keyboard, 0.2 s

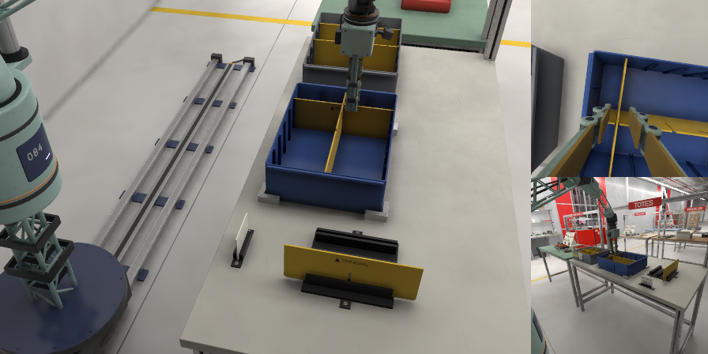R 237 853 1340, 0 100 0, -24 0 -97, 40. Camera 985, -1 65 76, 100 1 0

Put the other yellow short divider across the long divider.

> a2 r31 s27
